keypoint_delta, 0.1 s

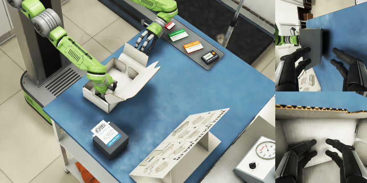R -41 1559 985, 18 95 24, 57 -30 77, 23, tips 18 -19 145, 18 20 146, -18 20 146, -18 -19 146. L 122 1504 1205, -53 48 -70, 29 88 37, 57, tips 18 37 146, 18 -36 146, -18 -36 147, -18 36 146. Base. Camera 1581, 6 84 53, 100 -7 0

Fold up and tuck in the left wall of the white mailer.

R497517501489506489510493517t499482505i500500500m500499499r500476504 L485512479494482489506507502t500490499i500513498m500513498r500487498 B500500500
